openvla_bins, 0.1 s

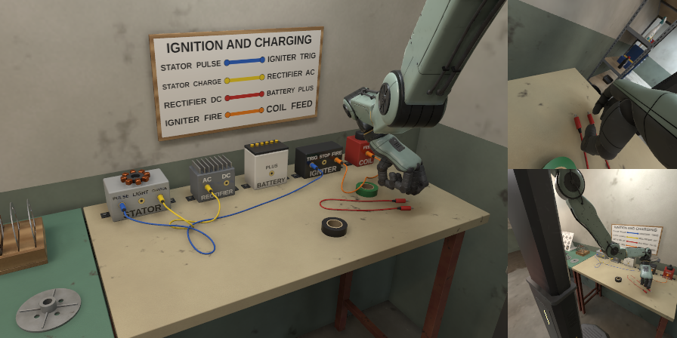R 389 63 1118, 5 90 43, 73 26 -63, 14, tips 22 33 129, 23 80 131, 8 53 89, -13 48 80. Base. Camera 562, 1 -91 -42

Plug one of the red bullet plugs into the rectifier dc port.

128 128 129 128 128 128 32 128 128 128 128 128 128 128 128 128 128 128 128 128 128 128
